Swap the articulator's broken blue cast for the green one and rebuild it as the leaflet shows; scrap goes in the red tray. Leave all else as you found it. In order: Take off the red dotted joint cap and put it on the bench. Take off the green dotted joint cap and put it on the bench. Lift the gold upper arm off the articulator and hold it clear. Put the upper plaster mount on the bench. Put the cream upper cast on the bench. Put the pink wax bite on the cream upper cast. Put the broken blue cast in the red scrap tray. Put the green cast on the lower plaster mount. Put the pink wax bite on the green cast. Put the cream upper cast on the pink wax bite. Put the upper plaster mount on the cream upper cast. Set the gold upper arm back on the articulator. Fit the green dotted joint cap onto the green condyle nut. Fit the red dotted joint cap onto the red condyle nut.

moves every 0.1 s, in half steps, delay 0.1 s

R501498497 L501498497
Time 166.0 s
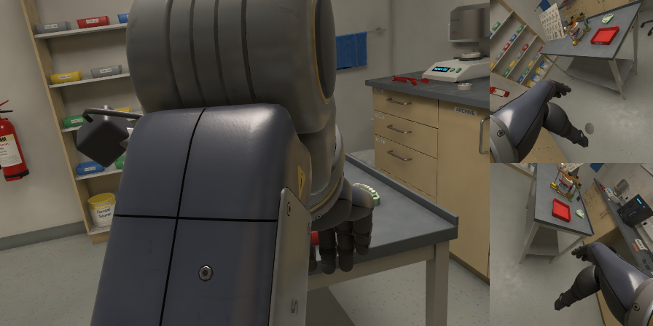C518 R505550319500600500533500594096t515488623i521606624m504606625r487607622l472604602e485559248 L404536350500600500467500406096t515512623i521394624m504394625r487393622l472396602e332528308

B501501499
B503504498
R499500498 L499500498 B505507495
B508511492
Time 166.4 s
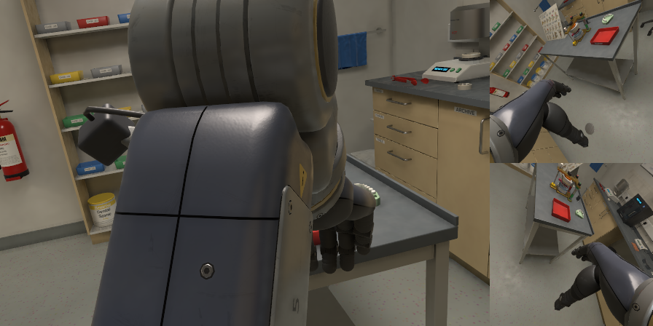C518 R505550319500600500534500594096t515488623i521606624m504606625r487607622l472604602e485559249 L404536351500600500466500406096t515512623i521394624m504394625r487393622l472396602e332528309

B511515490
B514519488
B516522485
B519525483
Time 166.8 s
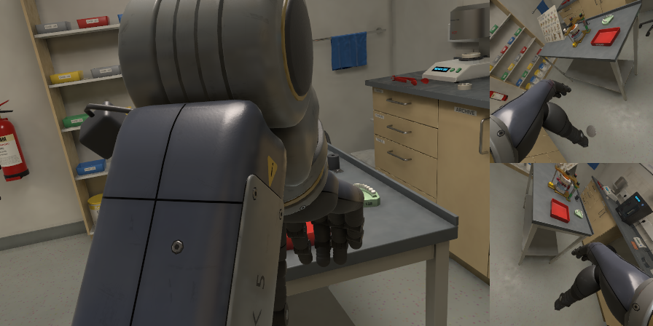C518 R504550323500600500537500593096t515488623i521606624m504606625r487607622l472604602e482559253 L404536358500600500463500407096t515512623i521394624m504394625r487393622l472396602e330528318

B521528481
B524531479
B526534476
B528536474
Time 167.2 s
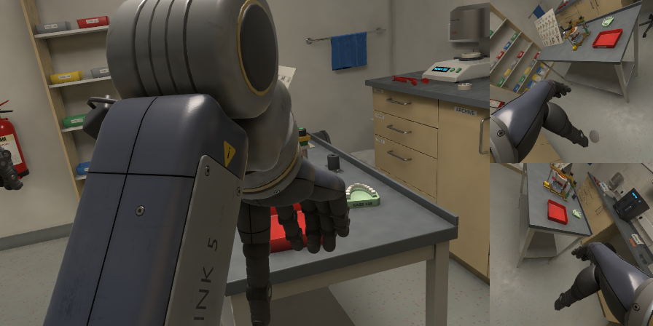C518 R502550330500600500542500591096t515488623i521606624m504606625r487607622l472604602e476559261 L404536372500600500458500409096t515512623i521394624m504394625r487393622l472396602e329528335

B530539473
B533542471
B535545469
B536547468
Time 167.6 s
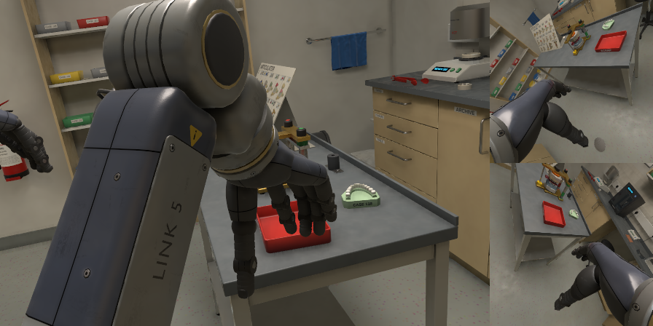C518 R500550340500600500550500586096t515488623i521606624m504606625r487607622l472604602e468559274 L406536390500600500450500414096t515512623i521394624m504394625r487393622l472396602e328528359

B538549466
B540550465
B541552464
B542554463
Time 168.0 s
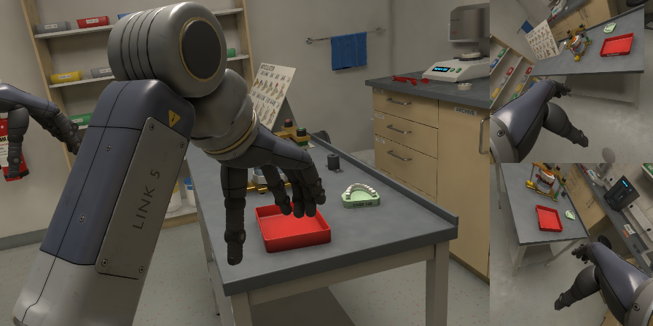C518 R499550354500600500559500581096t515488623i521606624m504606625r487607622l472604602e460559290 L411536413500600500441500419096t515512623i521394624m504394625r487393622l472396602e330528390

B543555461
B544556461
B544557460
B545557460
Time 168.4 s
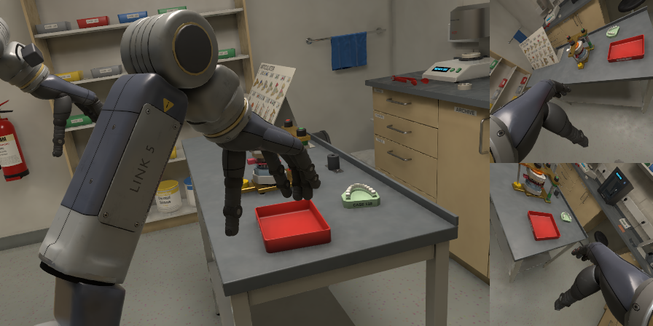C518 R499550368500600500568500573096t515488623i521606624m504606625r487607622l472604602e453559309 L419536438500600500432500427096t515512623i521394624m504394625r487393622l472396602e335528424

B546557460
B546558460
B546558459
B545558459
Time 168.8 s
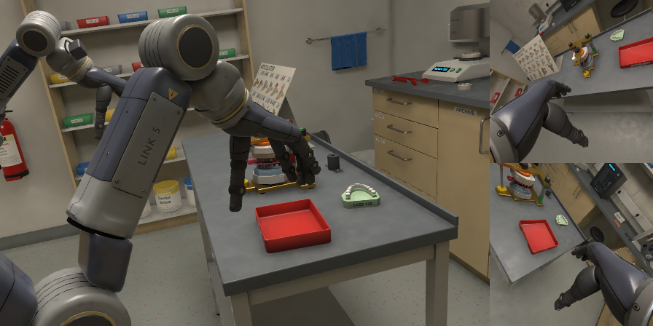C518 R501550383500600500577500564096t515488623i521606624m504606625r487607622l472604602e449559331 L430536462500600500423500436096t515512623i521394624m504394625r487393622l472396602e346528459

B545557460
B545557461
B544556461
B543555462
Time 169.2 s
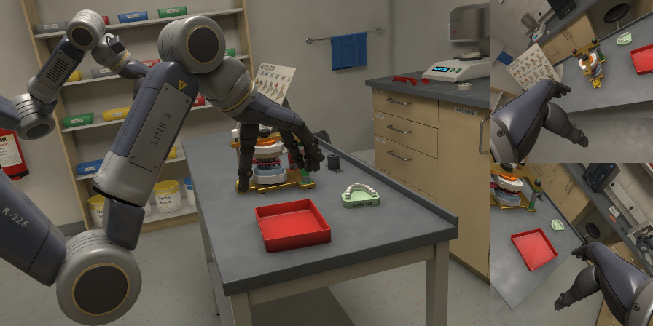C518 R505550398500600500584500554096t515488623i521606624m504606625r487607622l472604602e446559352 L445536485500600500416500446096t515512623i521394624m504394625r487393622l472396602e360528492

B542553463
B540552464
B539550465
B538548466
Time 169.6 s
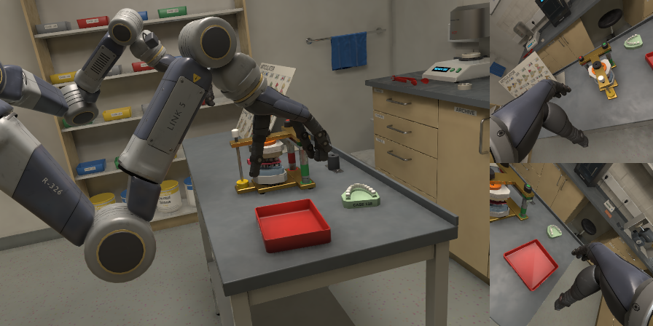C518 R510550411500600500590500544096t515488623i521606624m504606625r487607622l472604602e447559372 L460536505500600500410500456096t515512623i521394624m504394625r487393622l472396602e378528522

B536546468
B534544469
B532542471
B530540473
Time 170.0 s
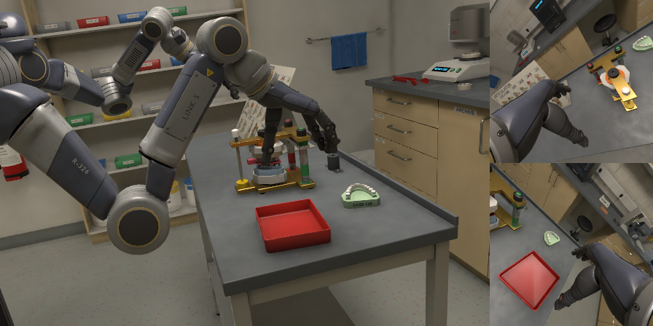C518 R516550421500600500594500535096t515488623i521606624m504606625r487607622l472604602e449559389 L476536519500600500406500465096t515512623i521394624m504394625r487393622l472396602e395528545

B528537475
B526533477
B523530479
B521527481
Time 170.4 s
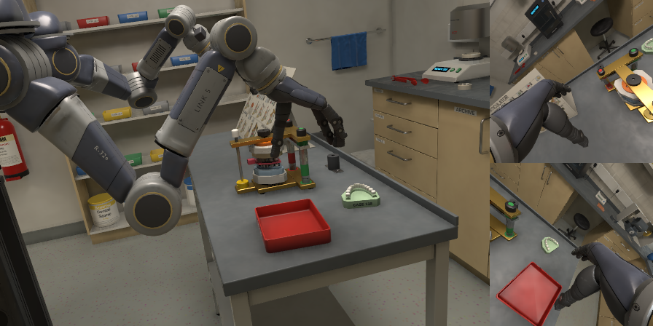C518 R521550429500600500596500528096t515488623i521606624m504606625r487607622l472604602e452559403 L488536530500600500404500472096t515512623i521394624m504394625r487393622l472396602e411528562

B518524483
B516521485
B513518488
B510514491
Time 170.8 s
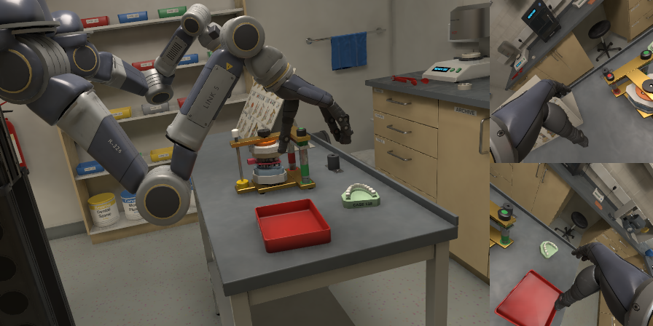C518 R525550434500600500597500523096t515488623i521606624m504606625r487607622l472604602e455559412 L497536536500600500403500477096t515512623i521394624m504394625r487393622l472396602e422528573

B508511493
B505507495
hold
hold
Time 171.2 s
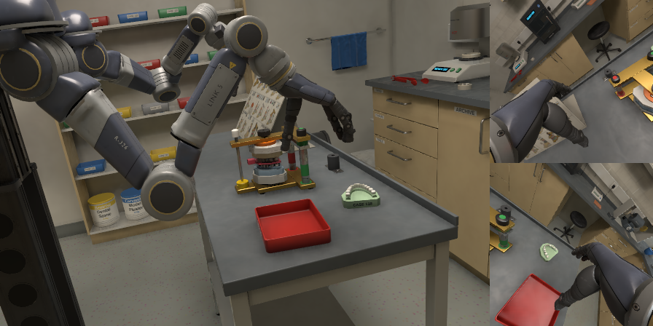C518 R526550436500600500598500521096t515488623i521606624m504606625r487607622l472604602e456559416 L501536539500600500402500479096t515512623i521394624m504394625r487393622l472396602e427528578

hold
hold
hold
hold
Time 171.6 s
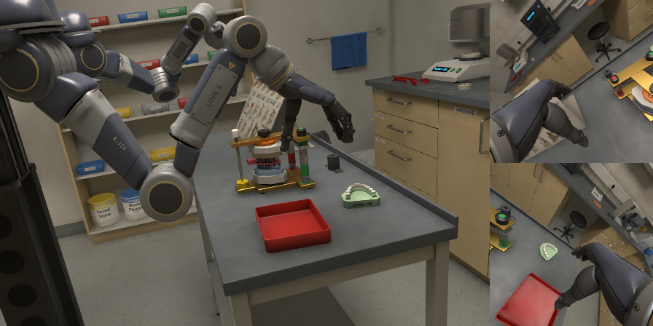C518 R526550435500600500598500521096t515488623i521606624m504606625r487607622l472604602e456559416 L500536538500600500402500479096t515512623i521394624m504394625r487393622l472396602e427528578

hold
hold
hold
hold
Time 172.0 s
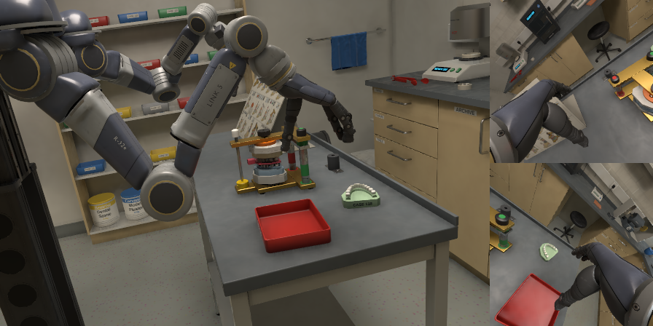C518 R526550435500600500598500521096t515488623i521606624m504606625r487607622l472604602e456559416 L500536538500600500402500479096t515512623i521394624m504394625r487393622l472396602e427528578

Li501500500r500513502l500503502
Li502500500m501500500r500546492l502524507
Li502500500m502500500r502561468l506556494
Lr503548450l507560465
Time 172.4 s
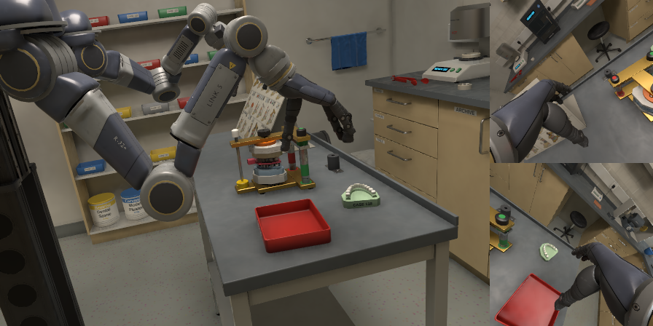C518 R526550435500600500598500521096t515488623i521606624m504606625r487607622l472604602e456559416 L500536538500600500402500479096t515512623i522395624m505394625r487427619l473412609e427528578

Lr502520455l504537454
Ll501508468
Lr500500492l500499486
hold
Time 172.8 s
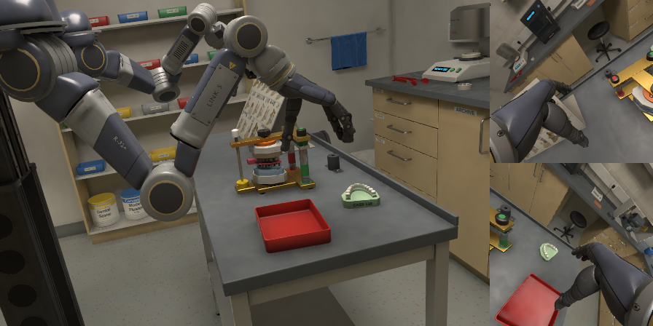C518 R526550435500600500598500521096t515488623i521606624m504606625r487607622l472604602e456559416 L500536538500600500402500479096t515512623i523394624m506394625r490460568l478462564e427528578

Lr500500499l501499497
Ri501500500r500487501l500497502 Ll501500498
Ri502500500m501500500r500460494l502476507
Ri502500500m502500500r502440468l506444494
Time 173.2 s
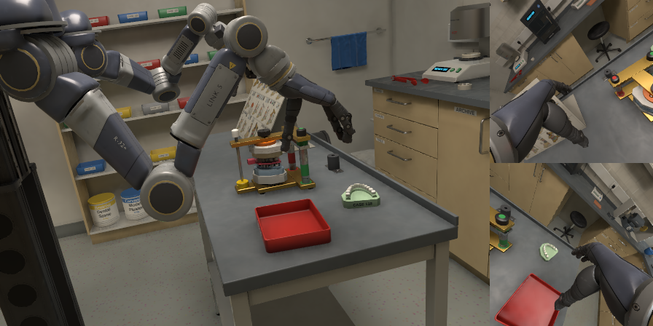C518 R526550435500600500598500521096t515488623i522605624m504606625r487598622l472602604e456559416 L500536538500600500402500479096t515512623i523394624m506394625r490460566l479461560e427528578

Rm502500500r503450451l507440465
Rr503477455l504464454
Rl501492468
Rl500501486
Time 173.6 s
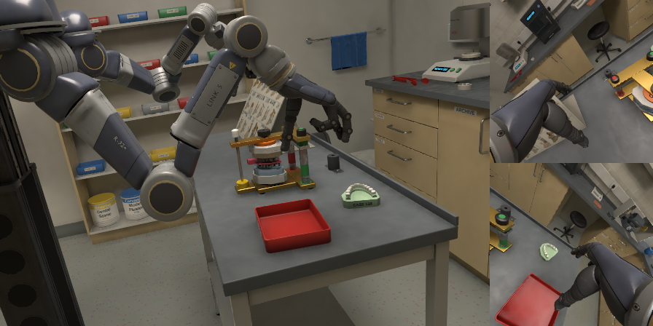C518 R526550435500600500598500521096t515488623i523606624m506606625r490540572l478538568e456559416 L500536538500600500402500479096t515512623i523394624m506394625r490460566l479461559e427528578

Rt500501501i500497501m500498500r500500497l501501494 Lt500498501i500503501m500502500
R495498508500496500500t500505501i500492501m500495500r500500498 L500500496500502500500t500490501i500513501m500510500
R490498521500492500500t500505501 L504502491500506500500t500489501i500514501m500512500
R480496543500484500500t500508501i501495500m500495500 L510506482500514500500t500486501i501511500m500512500
